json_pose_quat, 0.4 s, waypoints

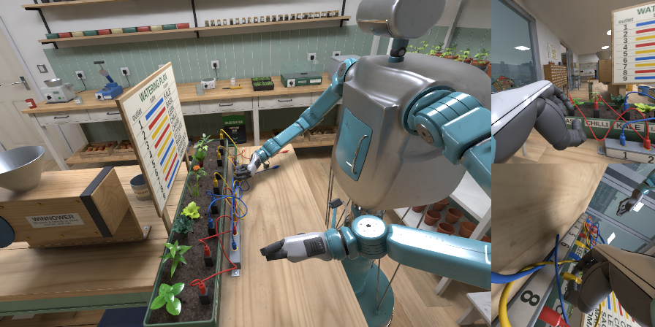R 549 -136 62, 96 2 -28, 0 100 7, 1, tips 15 35 106, 18 57 108, 7 45 64. L 442 334 170, 63 -43 -65, -76 -50 -41, 12, tips 17 -28 106, 17 -66 108, 6 -44 74. Base. Camera 481 696 652, 1 -84 -54, -100 3 -7
{"right": {"position": [0.549, -0.136, 0.062], "rotation": [0.599, 0.023, 0.800, 0.028], "gripper": 0.001, "thumb": [0.015, 0.035, 0.106], "index": [0.018, 0.057, 0.108], "middle": [0.007, 0.045, 0.064]}, "left": {"position": [0.442, 0.334, 0.170], "rotation": [0.007, 0.758, -0.499, 0.420], "gripper": 0.012, "thumb": [0.017, -0.028, 0.106], "index": [0.017, -0.066, 0.108], "middle": [0.006, -0.044, 0.074]}, "base": [0.000, 0.000, 0.000]}

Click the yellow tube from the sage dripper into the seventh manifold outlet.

{"right": {"position": [0.548, -0.138, 0.051], "rotation": [0.592, 0.023, 0.805, 0.021], "gripper": 0.000, "thumb": [0.022, 0.061, 0.088], "index": [0.024, 0.033, 0.089], "middle": [0.007, 0.045, 0.063]}, "left": {"position": [0.443, 0.334, 0.170], "thumb": [0.017, -0.027, 0.106], "middle": [0.006, -0.044, 0.073]}}
